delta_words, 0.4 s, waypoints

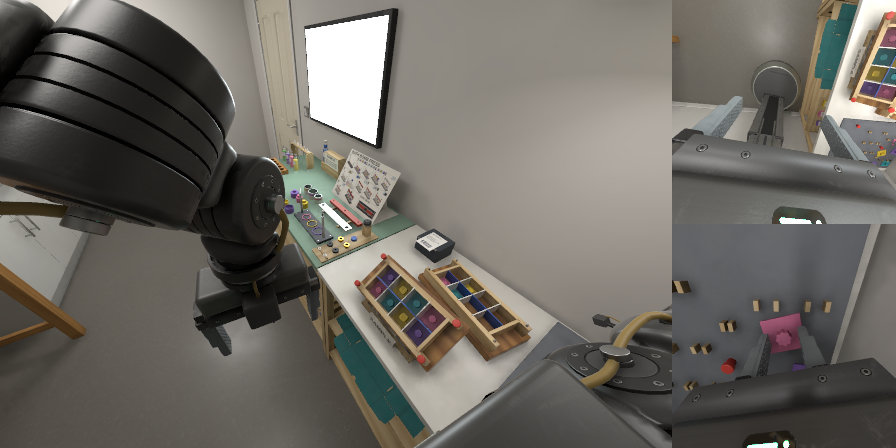R 753 699 251, 0 100 0, 70 1 71, 38. L -90 303 164, 0 100 0, 91 0 40, 110. Base. Camera 1588, 0 60 80, 100 0 0

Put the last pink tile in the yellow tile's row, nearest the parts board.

R down 3 close 38 L right 0 B500500500
